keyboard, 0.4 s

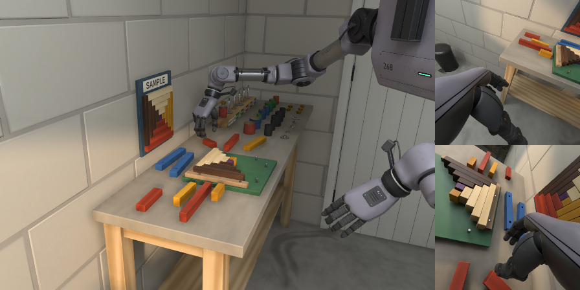R -24 464 1351, 12 98 14, -65 18 -74, 47, tips 15 16 124, 23 78 125, 5 78 125, -11 40 66, -27 37 59. L 334 457 776, 2 75 66, 91 -28 30, 96, tips 15 12 123, 26 -105 124, 5 -106 125, -16 -106 122, -40 -102 103. Base. Camera 1387, 1 36 93, 100 -2 0

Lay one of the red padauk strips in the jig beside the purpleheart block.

R> x1 B 34 7 -3.6
